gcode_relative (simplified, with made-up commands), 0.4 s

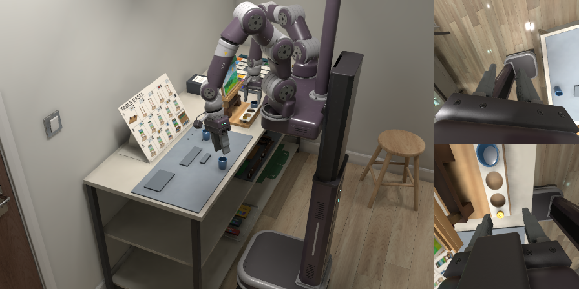R 354 -367 939, 0 0 -100, -100 -8 0, 60. L 192 410 1160, -25 9 -96, 84 -47 -27, 40. Base. Camera -356 1689 2112, 34 -76 -56, -91 -41 0

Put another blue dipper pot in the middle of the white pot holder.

T1 G91 G1 X3.8 Y79.6 Z-14.1 A-0.3 B0.1 C7.7 S60.3
T2 G91 G1 X0.2 Y0.3 Z-0.2
